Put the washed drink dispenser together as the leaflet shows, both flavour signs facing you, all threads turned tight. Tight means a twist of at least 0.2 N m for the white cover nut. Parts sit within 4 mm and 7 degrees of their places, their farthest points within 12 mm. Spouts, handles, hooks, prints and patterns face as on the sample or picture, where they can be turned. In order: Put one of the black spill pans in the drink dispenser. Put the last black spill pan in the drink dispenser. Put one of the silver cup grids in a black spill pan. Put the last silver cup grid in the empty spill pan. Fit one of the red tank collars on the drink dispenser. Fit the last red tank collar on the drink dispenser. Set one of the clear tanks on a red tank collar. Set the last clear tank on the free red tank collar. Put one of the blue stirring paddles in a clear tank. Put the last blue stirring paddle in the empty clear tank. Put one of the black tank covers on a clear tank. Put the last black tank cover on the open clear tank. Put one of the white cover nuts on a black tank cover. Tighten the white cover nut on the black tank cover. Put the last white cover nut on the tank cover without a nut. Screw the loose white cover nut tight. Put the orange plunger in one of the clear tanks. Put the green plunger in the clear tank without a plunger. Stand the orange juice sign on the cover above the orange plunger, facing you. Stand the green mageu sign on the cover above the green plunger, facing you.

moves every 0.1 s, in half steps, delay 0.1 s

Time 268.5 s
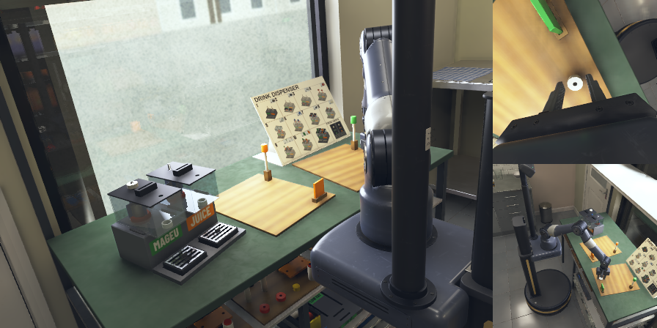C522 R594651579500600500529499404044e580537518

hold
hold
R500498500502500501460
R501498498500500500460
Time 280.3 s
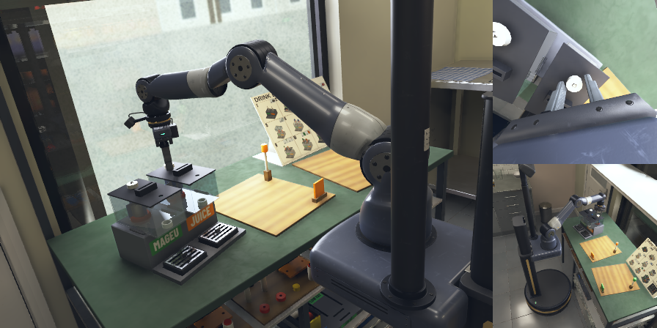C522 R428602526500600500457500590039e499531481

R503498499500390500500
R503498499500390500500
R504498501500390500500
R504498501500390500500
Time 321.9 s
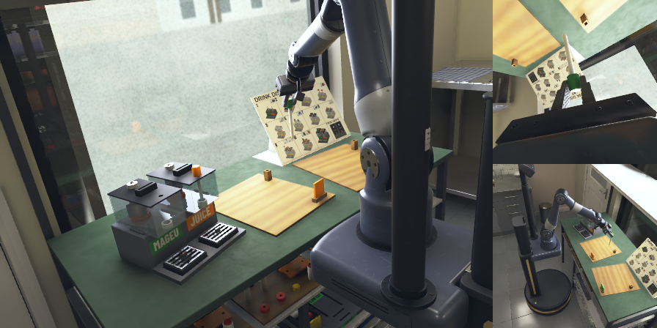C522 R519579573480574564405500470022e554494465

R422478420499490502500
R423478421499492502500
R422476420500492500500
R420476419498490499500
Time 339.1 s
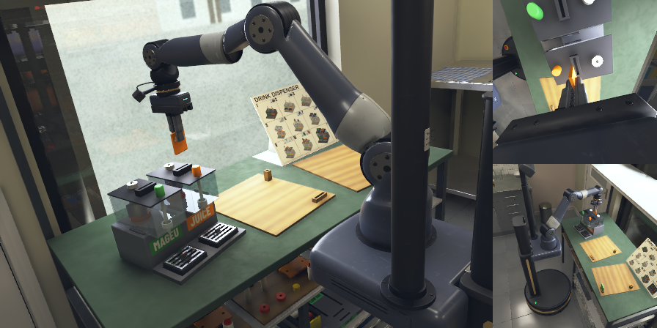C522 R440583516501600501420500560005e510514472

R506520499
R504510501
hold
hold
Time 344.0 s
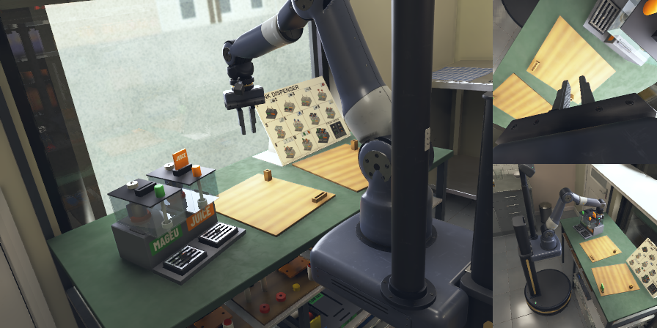C522 R495589538500600500404500472020e539500474

R593516537500462500500
R592516536500462500500
R594518536501460498500
R594518536501460498500
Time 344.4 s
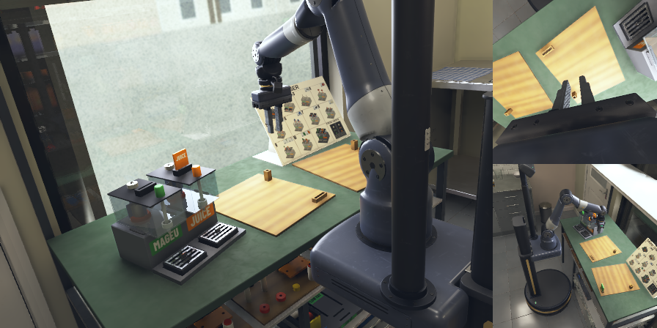C522 R515593546499600500416499446020e547499477

R592518536500462500500
R592518536500462500500
R592518536501462498500
R593518535501462498500
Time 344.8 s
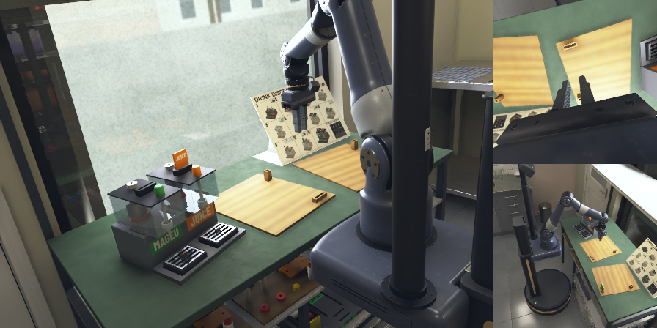C522 R534597554500600500435500424020e553500482

R593518535500460500500
R593518535500460500500
R590518535501462498500
R592518536503462499500
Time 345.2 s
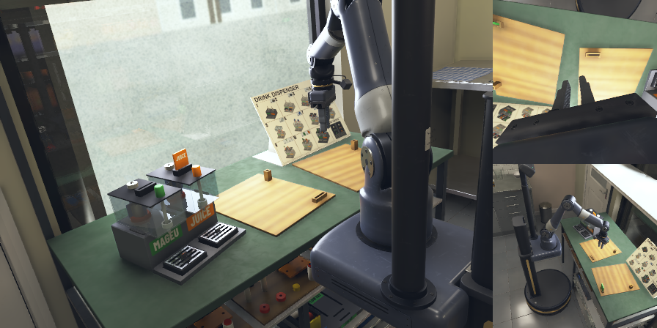C522 R554601562500600499460499409020e560503488

R592518536502462501500
R593518535500460500500
R591520533501460498500
R590518535501462498500
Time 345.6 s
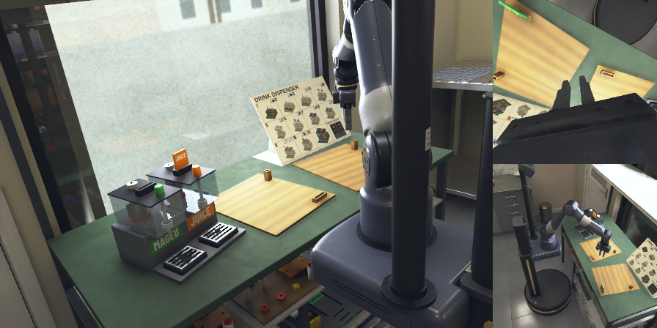C522 R572605569499600499484499401020e566507494

R590518535501462498500
R593520535501460498500
R591520533501462498500
R590522535500462500500
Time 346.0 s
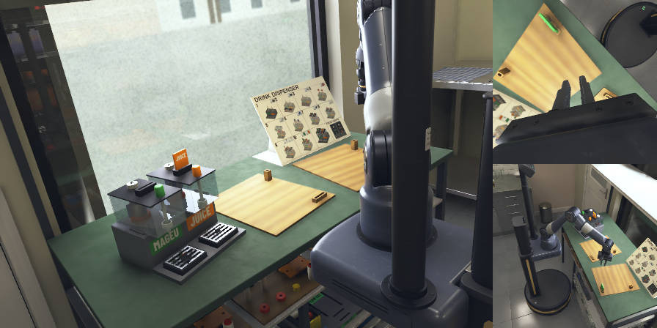C522 R592609576500600500513500401020e575514501

R590528535500462500500
R588538534501462498500
R585546532503462499500
R566556524502470501500
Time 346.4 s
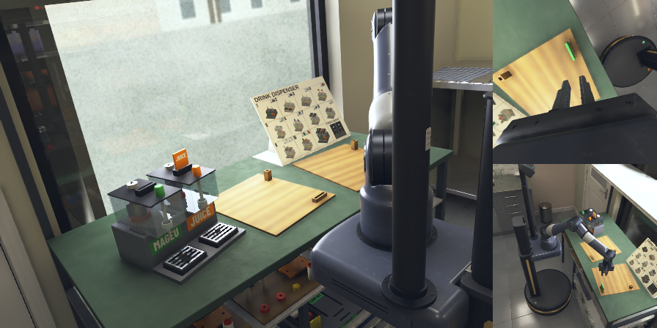C522 R611616584500600500541500409020e585526509

R546564517500480500500
R523552509501488498500
R506534502
R499518497
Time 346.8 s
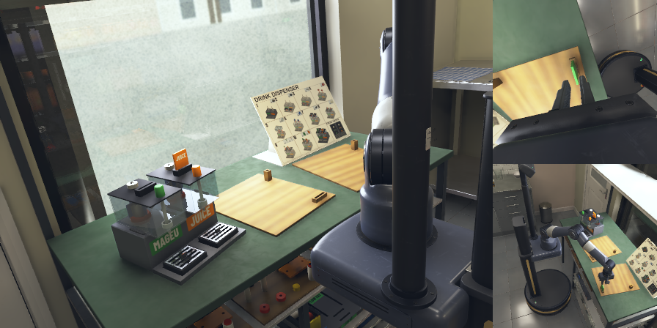C522 R620628588500600500553500415020e592538515

R497510498
hold
hold
hold
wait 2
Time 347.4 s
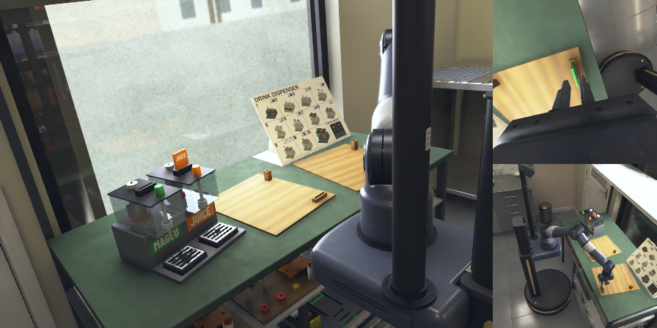C522 R620630588500600500553500415020e592539515

R497500498
R495500497
R497498498
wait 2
R499512497
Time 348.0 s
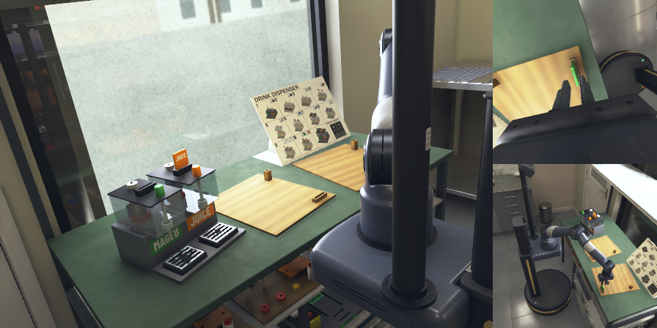C522 R619630588500600500553500415020e592538515

R499524497
R499534497
R499538497
R498536499
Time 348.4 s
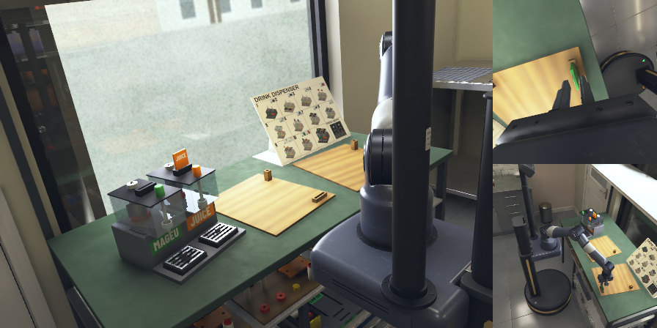C522 R619635587500600500553500415020e592541516

R500530500
R500518500
R499508497
R499502497
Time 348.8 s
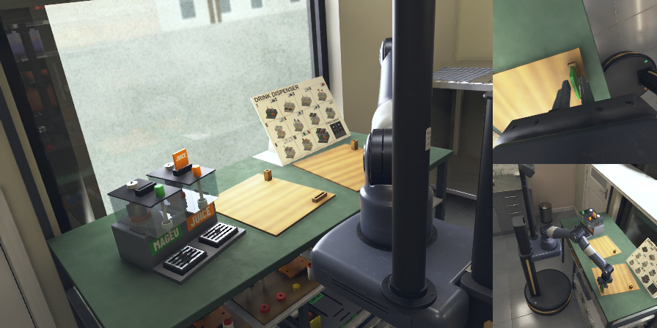C522 R619642588500600500553500415020e593544518

R499500497
R499498497500500500480
R498498499
hold
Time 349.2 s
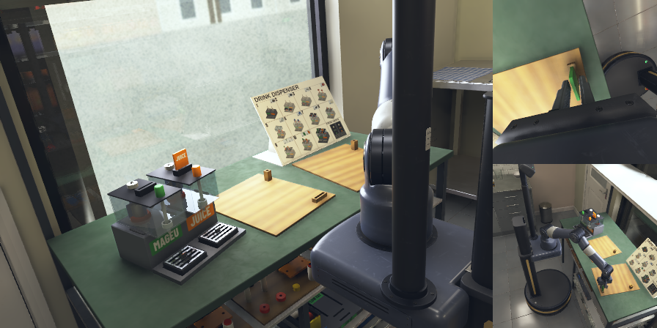C522 R619643587500600500553500415019e593544518

hold
hold
hold
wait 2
R499480497
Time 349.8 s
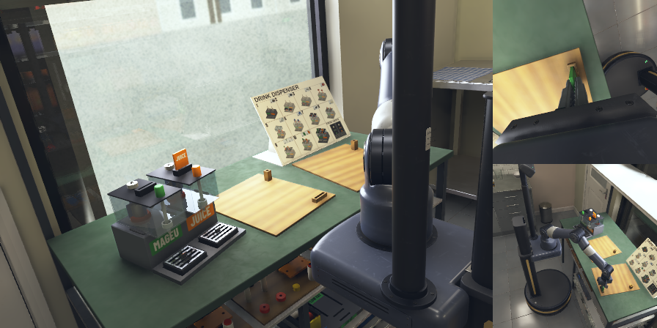C522 R619643588500600500553500415005e593545518

R498460496500502500500
R482440490500512500500
R462432481500522500500
R437434469500530500500
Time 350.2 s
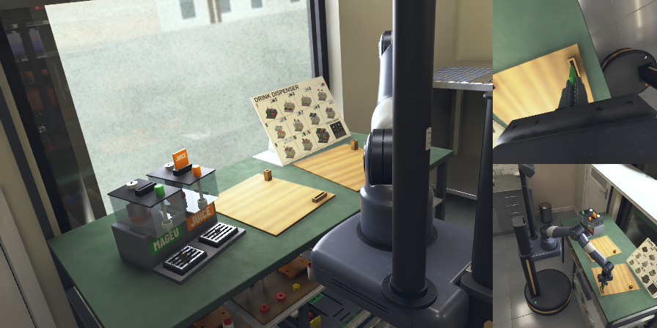C522 R615632586500600500545500411005e590536515

R420442457500536500500
R411454453500538500500
R405460452500538500500
R405466452499538502500
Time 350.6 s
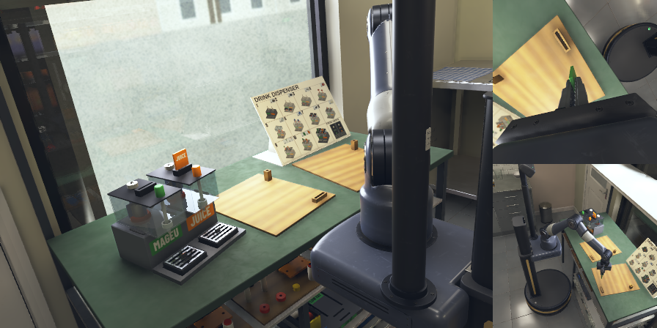C522 R597621576500600501519501402005e580520506

R402468452499540502500
R403472450497538501500
R403472450500538500500
R402470452500538500500
